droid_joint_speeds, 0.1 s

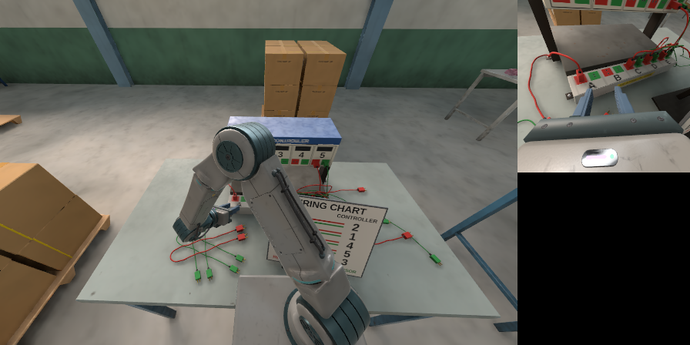R joints -37 42 30 121 98 -79 -37, 420 269 148, 70 -47 -54, -40 -88 25, 40. Torso joints 602. Base. Camera 5 151 766, 71 1 -70, 1 -100 0

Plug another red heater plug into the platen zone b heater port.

[-0.07, 0.27, 0.00, -0.30, 0.81, -0.13, 0.96, 0.64, 0.000, 0.000, 0.000, 0.00]
